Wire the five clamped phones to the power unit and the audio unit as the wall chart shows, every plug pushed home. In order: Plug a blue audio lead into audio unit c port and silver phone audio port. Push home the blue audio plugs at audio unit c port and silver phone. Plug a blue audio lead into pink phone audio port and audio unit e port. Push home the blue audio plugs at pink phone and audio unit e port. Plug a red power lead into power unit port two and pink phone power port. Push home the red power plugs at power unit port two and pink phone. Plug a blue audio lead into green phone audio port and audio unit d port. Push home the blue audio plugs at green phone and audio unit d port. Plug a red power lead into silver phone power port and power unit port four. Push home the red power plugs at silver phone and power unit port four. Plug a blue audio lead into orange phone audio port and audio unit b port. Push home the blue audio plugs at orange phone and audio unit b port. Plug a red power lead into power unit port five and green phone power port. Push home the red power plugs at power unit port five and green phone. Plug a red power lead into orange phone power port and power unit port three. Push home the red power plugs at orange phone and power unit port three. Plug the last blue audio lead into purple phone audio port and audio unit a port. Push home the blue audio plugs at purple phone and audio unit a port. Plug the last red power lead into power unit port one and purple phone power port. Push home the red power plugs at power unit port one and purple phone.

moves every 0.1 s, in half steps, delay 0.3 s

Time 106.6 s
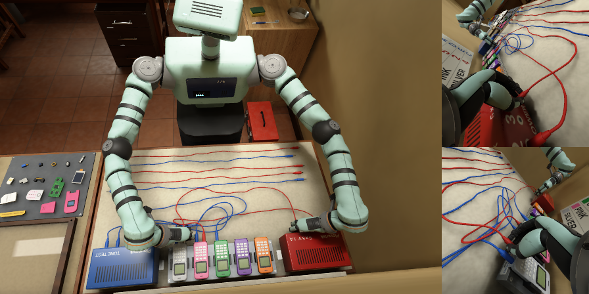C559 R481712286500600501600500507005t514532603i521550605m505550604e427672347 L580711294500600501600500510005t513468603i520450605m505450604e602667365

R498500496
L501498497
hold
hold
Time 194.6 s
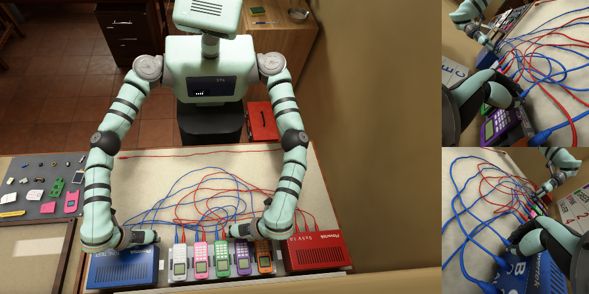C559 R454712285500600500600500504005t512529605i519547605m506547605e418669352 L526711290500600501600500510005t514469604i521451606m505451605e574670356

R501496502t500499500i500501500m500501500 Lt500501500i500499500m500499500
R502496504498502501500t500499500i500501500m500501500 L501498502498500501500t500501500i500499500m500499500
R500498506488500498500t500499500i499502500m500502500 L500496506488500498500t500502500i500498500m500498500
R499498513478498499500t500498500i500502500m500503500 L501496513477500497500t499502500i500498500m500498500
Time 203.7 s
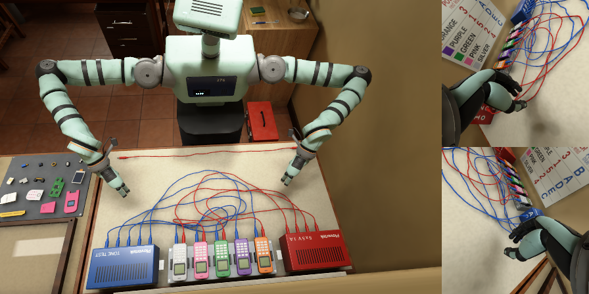C559 R425702327499600497559498419019t513524604i520555605m506555605e371640407 L576701339501600497548502588018t513476605i520445606m505445605e635645417

R475496532502534499500 L544496538503464501500
R475498532502534499500 L547498539501464502500
R476504532502534499500 L547504539501466502500
R478510529501534497500 L542510537503468501500
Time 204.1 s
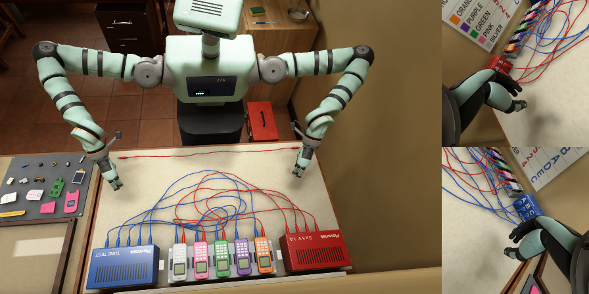C559 R419701334499600498536499407019t513524604i520555605m506555605e374629414 L586701347501600498522501597018t513476605i520445606m505445605e633634429

R482524523501526497500 L529524527503476501500
R489534515502514499500 L518534516502486499500
R496524506500506500500 L508524508
hold
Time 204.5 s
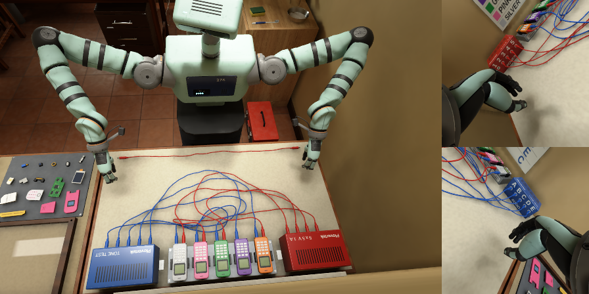C559 R414703340500600499512499401019t513524604i520555605m506555605e376624418 L596703355500600499497501600018t513476605i520445606m505445605e630626435

hold
hold
hold
hold
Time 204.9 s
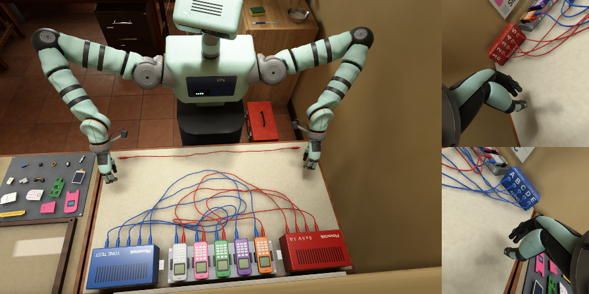C559 R413708341500600500507500400019t513524604i520555605m506555605e375625417 L597708356500600500493500600018t513476605i520445606m505445605e630627435

R498498501 L500498500
hold
hold
R499496503
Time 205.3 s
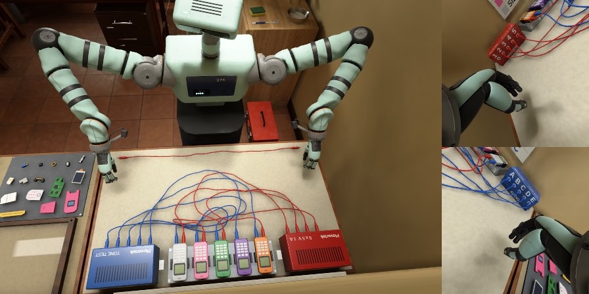C559 R413708341500600500507500400019t513524604i520555605m506555605e375625417 L597708356500600500493500600018t513476605i520445606m505445605e630627434

hold
B499500500
B491500500
B476500500
R499494509500500500500 L500494511498500501500 B462500500
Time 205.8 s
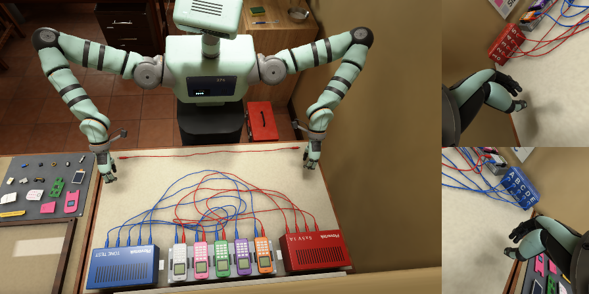C559 R413708341500600500507500400019t513524604i520555605m506555605e375625417 L597708356500600500493500600018t513476605i520445606m505445605e630627435

R499490518 B454499501
B454499501
B462500500
B477500500
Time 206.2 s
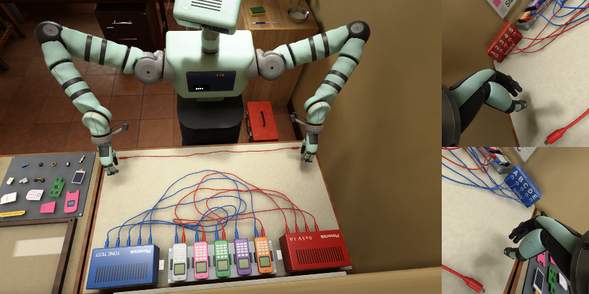C559 R412707356500600500507500400019t513524604i520555605m506555605e375624432 L596708372500600500493500600018t513476605i520445606m505445605e628626451

hold
hold
hold
hold
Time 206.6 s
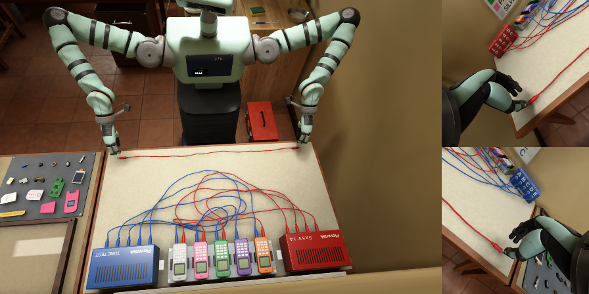C559 R411707369500600500507500400019t513524604i520555605m506555605e373626442 L595707384500600499493501600018t513476605i520445606m505445605e628628461

hold
hold
hold
hold
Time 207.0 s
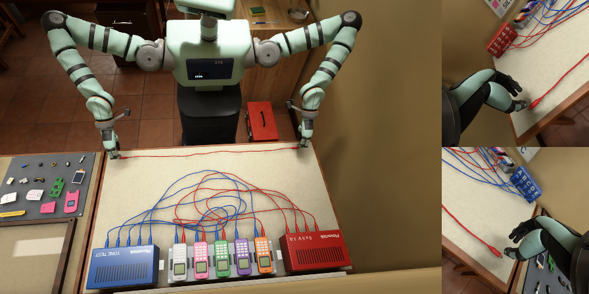C559 R411708367500600500507500400019t513524604i520555605m506555605e373625442 L595708382500600500493500600018t513476605i520445606m505445605e628627461

hold
hold
R500518504 L499518503
R502540504500498500500 L501540502
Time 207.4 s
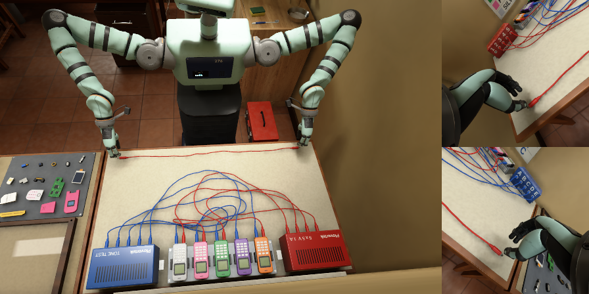C559 R411708366500600500507500400019t513524604i520555605m506555605e373625442 L596708382500600500493500600018t513476605i520445606m505445605e628627461

R501550502 L502548499
R500548500 L501548497
R501538502 L500538500
R502528504 L499526503
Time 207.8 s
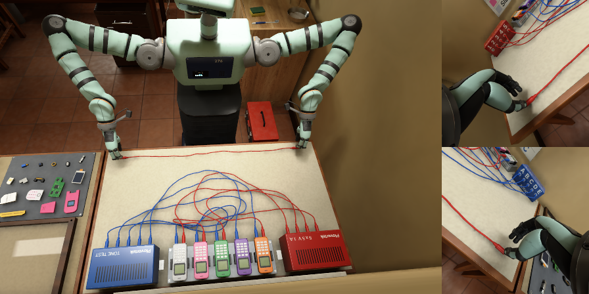C559 R411716367500600500508500400019t513524604i520555605m506555605e371631439 L596715382500600500493500600018t513476605i520445606m505445605e630632457

R499512503 L500512504
hold
Lt500501500
Li499501500
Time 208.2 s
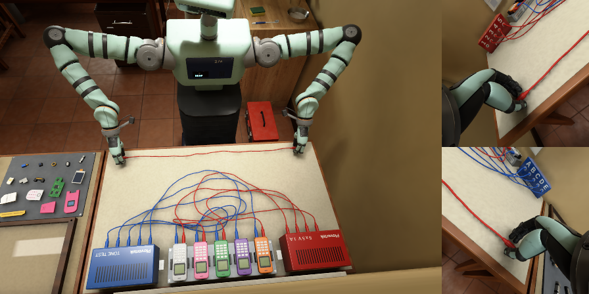C559 R411722367500600500508500400018t513524604i520555605m506555605e370636437 L596722382500600500493500600017t513475605i520445606m505445605e632637455

Rt500502500i500498500m500498500 Lt500497500i499504500m500503500
Rt500504500i500496500m500496500 L500500500t500495500i500506500m500505500
Rm500496500 L500498500i500507500m500505500
R501498502i500496500m500495500 Lt500495500i500508499m500505500
Rt500505500i500496500m500495500 Lt500495500i500508499m500505500
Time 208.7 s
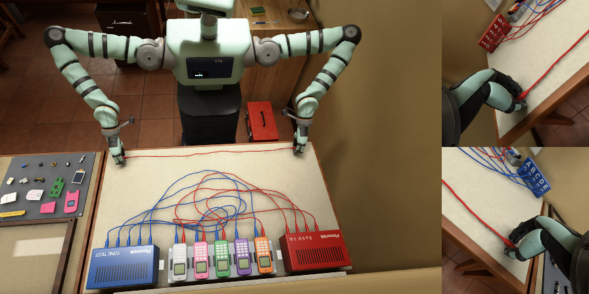C559 R411722367500600500508500400016t513525604i520554605m506553605e369636437 L596722382500600500493500600014t513473605i520446606m505447605e632638455

Rt500505500i500496500m500495500 Lt500498499i499503499m500501499
Rt500505500i500496500m500495500 Lt501492497i499505498m500503498
R498500501t500501499i500495500m499500500 Lt501486495i498507497m500505497
Rt500505498i500499499m499498499 Lt502483493i498509496m500507496
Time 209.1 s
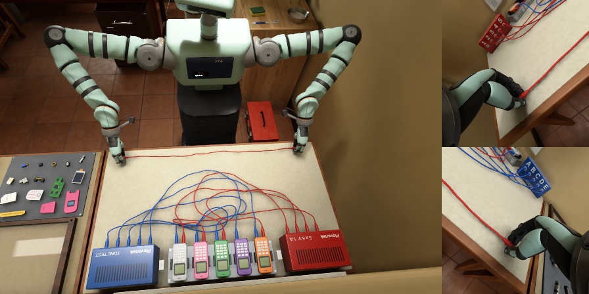C559 R411722367500600501508501400009t513527605i520549605m506548605e370636437 L596722382500600500493500600007t513471605i521452606m505451606e632637455

Rt501512497i499497499m499496498 Li498509497
Rt501518494i498495497m500493496 Lm499507497
Rt502519493i498493497m500492496 Lt502484494
Rt501518494
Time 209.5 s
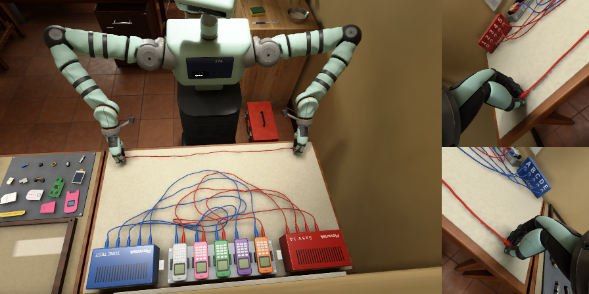C559 R411722367500600501508501400007t513527605i520547605m505547605e370636437 L596722382500600500493500600005t513470604i520452605m506451604e632638455

R500496500t501517494 L501496502
R500478500 L499478503
R500456500 L499458503
R499444503 L501444502
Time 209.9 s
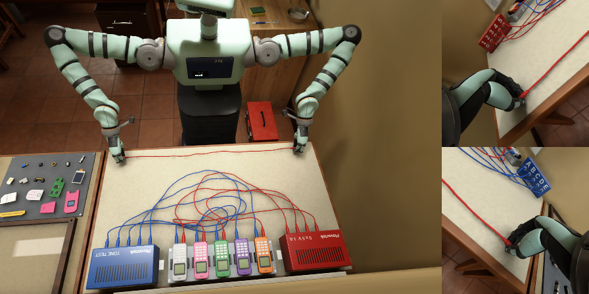C559 R411722367500600501508501400005t513529605i520547605m506547605e370636437 L596722382500600500493500600005t513470604i520452606m505451605e632637455

R500440504 L502440504
R502444504 L501446502
R499456503 L500456500
R498474501 L500474500
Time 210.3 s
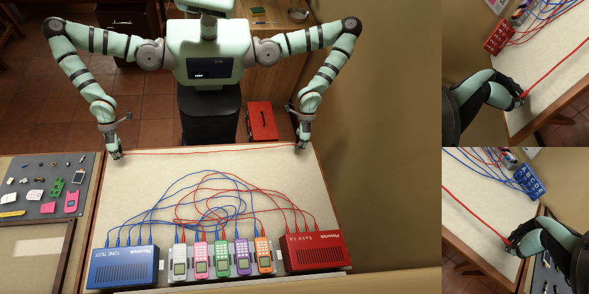C559 R411711367500600500508500400005t513529605i520547605m506547605e372628441 L596711382500600500493500600005t513470604i520452606m505451605e629629459

hold
hold
hold
hold
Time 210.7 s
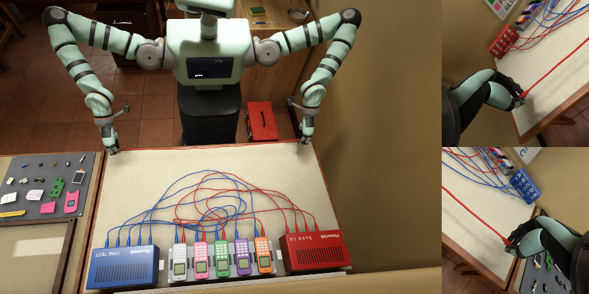C559 R411705367500600500508500400005t513529605i520547605m506547605e374623443 L596705382500600500493500600005t513470604i520452606m505451605e628626461

hold
L500496504
hold
hold
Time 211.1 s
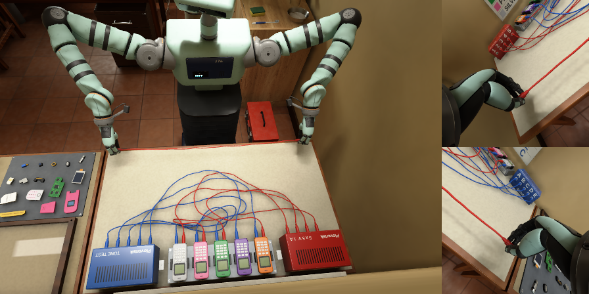C559 R411705367500600500508500400005t513529605i520547605m506547605e374623443 L596705382500600500493500600005t513470604i520452606m505451605e628626461

hold
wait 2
B504500500
B515500500
B529500501
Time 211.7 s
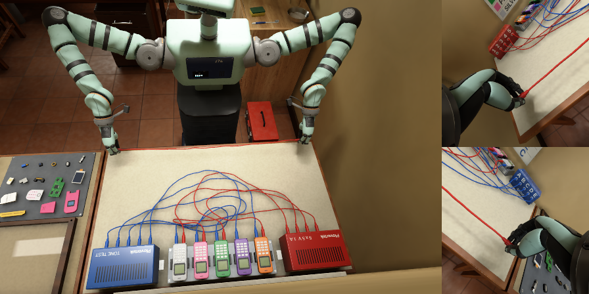C559 R411705367500600500508500400005t513529605i520547605m506547605e374623443 L596705382500600500493500600005t513470604i520452606m505451605e627626461

B542500502
B550500502
B553500502
B550500502
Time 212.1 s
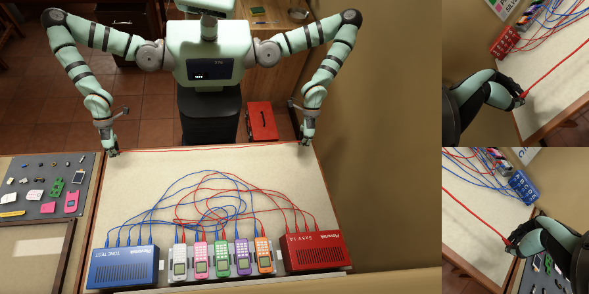C559 R412705359500600500509500400005t513529605i520547605m506547605e375624431 L596705375500600499493501600005t513470604i520452606m505451605e629626450

B542499501
B530499501
B515500500
hold
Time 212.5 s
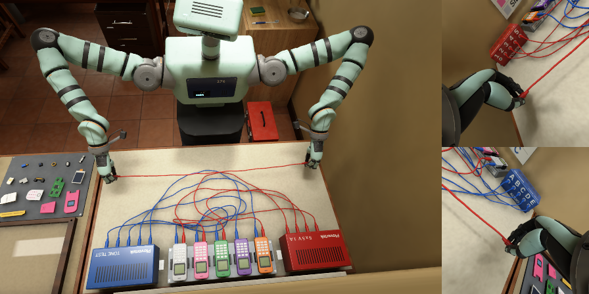C559 R415706333500600501509501400005t513529605i520547605m506547605e377623409 L599706350500600501492499600005t513470604i520452606m505451605e630625429

hold
hold
hold
hold
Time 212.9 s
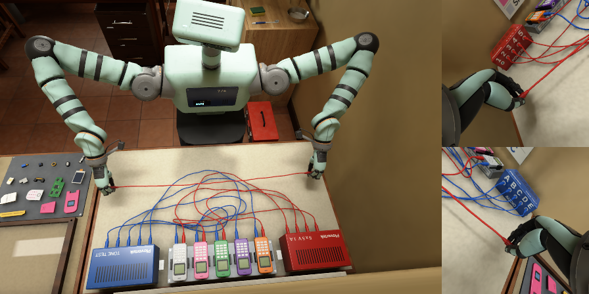C559 R415705329500600500509500400005t513529605i520547605m506547605e377622406 L599705345500600500492500600005t513470604i520452606m505451605e630625426

hold
Rt500516494
L500496506
Li498510496
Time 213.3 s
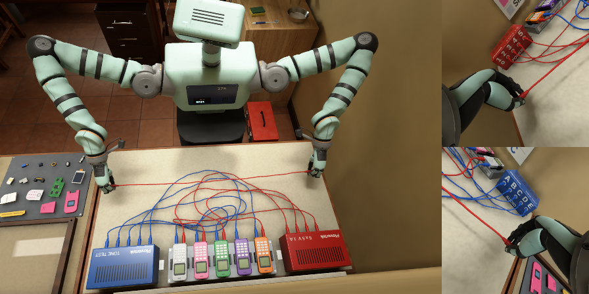C559 R415706328500600501509501400005t513529605i520547605m506547605e377624405 L599706345500600500492500600005t513470604i520452606m505451605e630626425

hold
hold
hold
R533496495500488500500 L501496491500512500500
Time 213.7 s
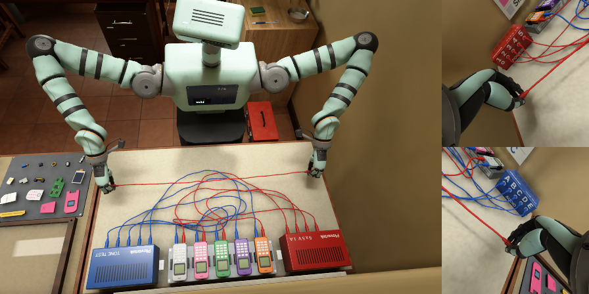C559 R415705329500600500509500400005t513529604i520547605m506547605e377623405 L599705346500600500492500600005t513470604i521452606m505451605e630626425

R566494487500474500500 L503496481500526500500
R583494480500468500500 L505498476500532500500
R590494477500466500500 L504498474500534500500
R593494478499464498500 L504496472500536500500
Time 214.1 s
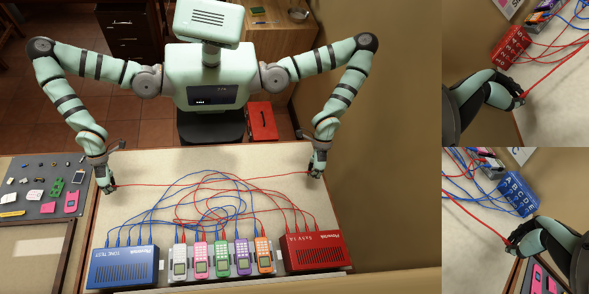C559 R420705328500600501516501401005t512529604i520547605m506547605e375629401 L599705344500600500499500600005t513470604i521452606m505451605e631627424

R593494478499464498500 L505494472498536501500
R594494480499464498500 L506494474498536501500
R594494480498464501500 L504496474497538499500
R593494478498466501500 L504498474497538499500
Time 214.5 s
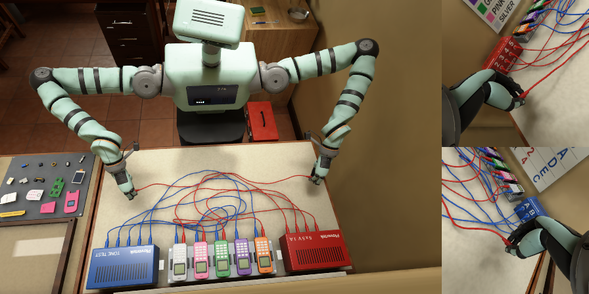C559 R440704322500600501541501409005t512529604i520547605m506547605e373650386 L600705337500600501525499597005t513470604i521452606m505451605e633631421

R593492478499466498500 L504498474500536500500
R593492478499464498500 L504498474500536500500
R592494481499464498500 L504496472500536500500
R592494481499466498500 L504494472500536500500
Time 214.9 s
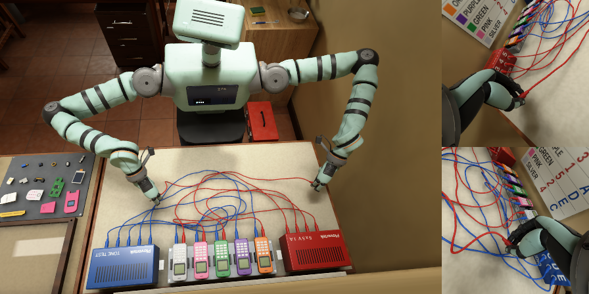C559 R461704317499600500564501423005t512529604i520547605m506547605e382665367 L601705331500600500551500586005t513470604i521452606m505451605e635639415

R591494479499466498500 L502496475499536498500
R591494479499466498500 L502496475499536498500
R589494480499466498500 L502496473500536500500
R590492477497464499500 L502496473500534500500
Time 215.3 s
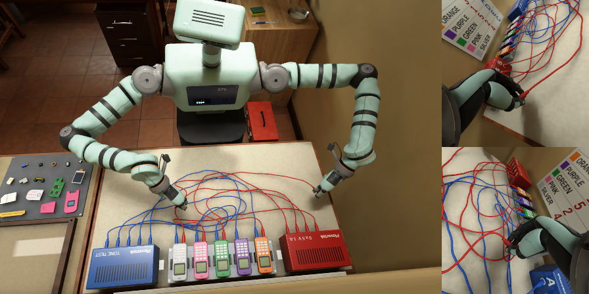C559 R482703311500600500583501444005t512529604i520547605m506547605e398671351 L602705324499600500573500568005t513470604i521452606m505451605e636648407

R590492477497464499500 L504496474499534498500
R589494480499466498500 L502496475499536498500
R589494480499466498500 L502496473500536500500
R588494478499466498500 L503498471500534500500
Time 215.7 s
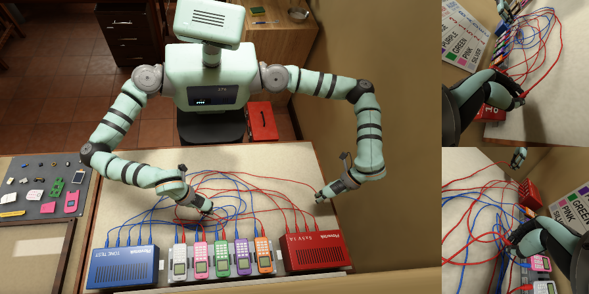C559 R503702306499600500595501469005t512529604i520547605m506547605e418673340 L603705318500600500589500545005t513470604i521452606m505451605e634656397

R585498475499468498500 L504504468499534498500
R566516472497474499500 L503518460499528498500
R544534471497484499500 L501528452499518498500
R521542474499492498500 L499524452
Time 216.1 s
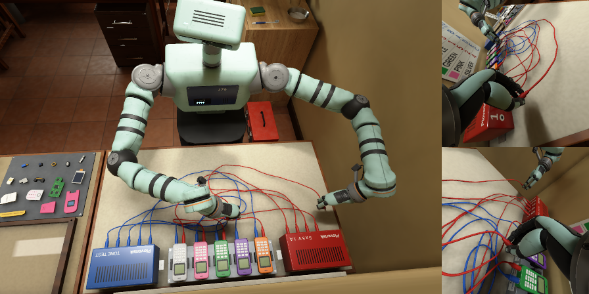C559 R524702301499600501600501496005t512529604i520547605m506547605e442671335 L604705311499600500598501519005t513470604i521452606m505451605e628662383

R502540480 L499514461
R495522489m499491496 L499504481
hold
hold
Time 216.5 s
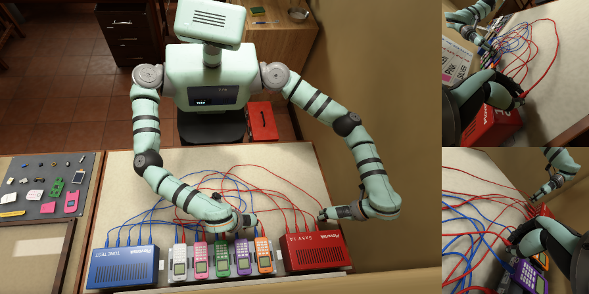C559 R533710294500600501600500508005t512529604i520547605m506547605e455674337 L605711300499600500600501507005t513470604i521452606m505451605e619666370

hold
hold
Lt504484494
R496496500 L494496500
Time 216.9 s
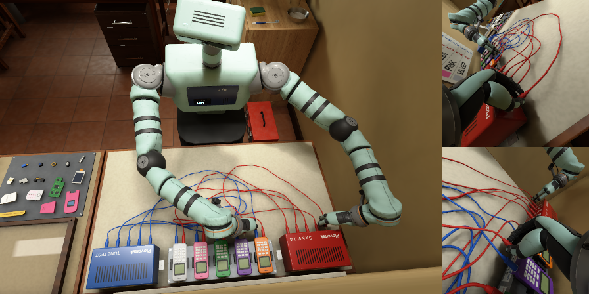C559 R533712294500600500600500508005t512529604i520547605m506547605e455674337 L605712299500600500600500508005t513470604i521452606m505451605e618666369

R494496500
hold
hold
L497496503
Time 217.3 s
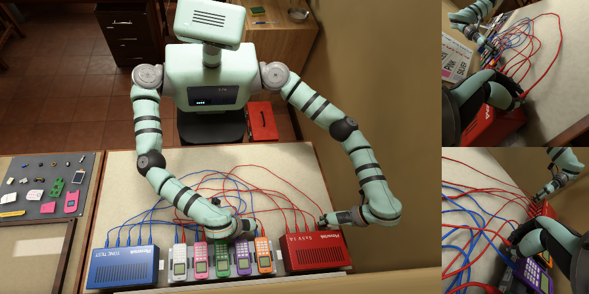C559 R532712293500600500600500508005t512529604i520547605m506547605e455674337 L605712298500600500600500508005t513470604i521452606m505452605e618666369

L497496503500502500500
R497496499 L497496499500500500500
R497496493500502500500 L501496493500496500500
R498498490t502516495i499494498m498490495 L502496488500494500500
R500498489 L499496487e474508474
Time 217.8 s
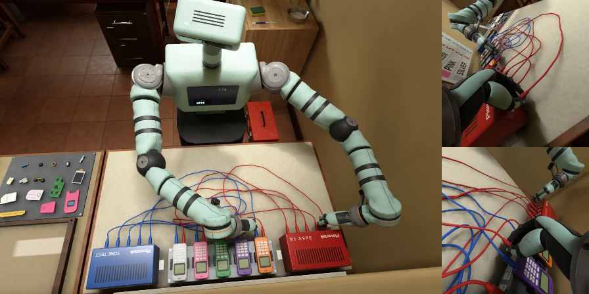C559 R532712293500600500600500508005t512529604i520547605m506547605e455674337 L605712298500600500600500507005t514470604i521452606m505452605e617666369

R499496492 L498496490e475508476
Lt501484494i497510496m500506498
hold
hold
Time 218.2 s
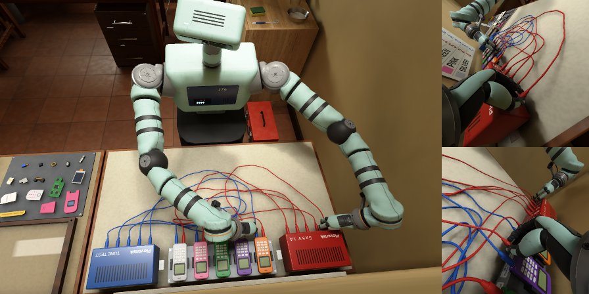C559 R533712291500600501600500507004t513530605i520547605m504546605e458673337 L605711296500600500599500510005t515470604i521452606m505452605e614667365

R494500496 L501498497
Rt499514495i499493497m501491495 L503498497
R493498494
R495498493 L498498496t499485494m499507496e488510488
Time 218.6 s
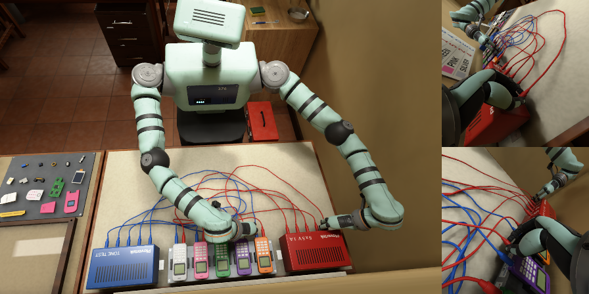C559 R533712290500600501600500507004t514530605i520548605m504546605e458673337 L605711295500600500599500510005t515469604i520452606m505452605e613667365

R498500494 L498500494
R498502494
hold
R496498495
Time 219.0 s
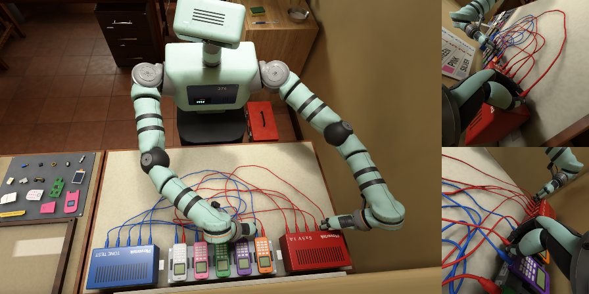C559 R532711290500600500600500507004t514530605i520547605m506547605e459672337 L606711295500600500600500510005t515469604i520452606m505451605e612669364

hold
Rt497514495m498490495 Lt498485494m500507497
R496500495
hold
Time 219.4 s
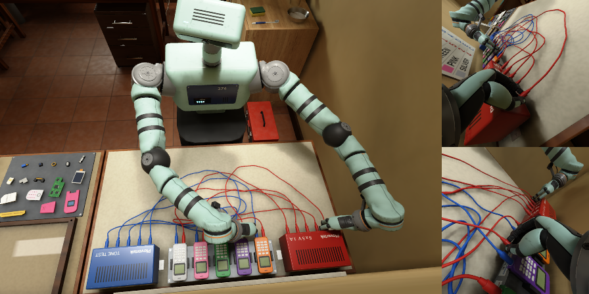C559 R532712290500600500600500507004t514530605i520547605m506547605e459672337 L606712295500600500599500510005t515469604i520452606m505451605e612669364

hold
L498498496
R493500494
R496500495 Lt497485494
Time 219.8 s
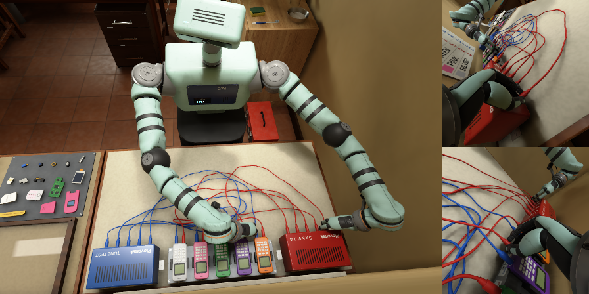C559 R532712290500600501600500507004t514530605i520547605m504547605e459672337 L606712295500600500599500510005t515469604i520452606m506451605e612669364

hold
R498500494
Rt496514495
hold
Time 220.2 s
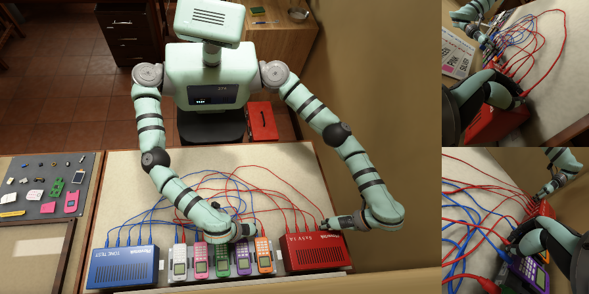C559 R532712290500600500600500507004t514530605i520547605m504547605e459672337 L606712295500600500599500510005t515469604i520452606m506451605e612669364

hold
hold
R496498500t498507498i499497499m500495498 L497496499t498493498i499505499m499504499
R496498502t501500500i500500501m500499500 L496496502t500499500i500501500m500501500
R498498501t500499500i500501500m500501500 Lt500501500i500499500m500499500
